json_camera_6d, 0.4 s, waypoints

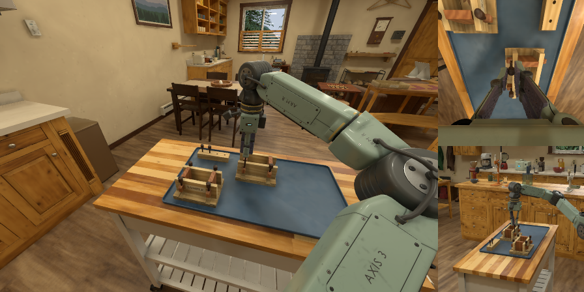R 96 17 561, 0 84 55, 24 -53 81, 13. Base. Camera 1370, 0 -84 -55
{"arm": {"position": [0.096, 0.017, 0.561], "rotation": [-0.970, -0.135, 0.203, 0.244, -0.530, 0.812], "gripper": 0.013}, "base": [0.000, 0.000, 0.000]}

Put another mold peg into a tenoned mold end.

{"arm": {"position": [0.095, 0.023, 0.567], "rotation": [-0.970, -0.135, 0.203, 0.244, -0.531, 0.812], "gripper": 0.008}, "base": [0.000, 0.000, 0.000]}
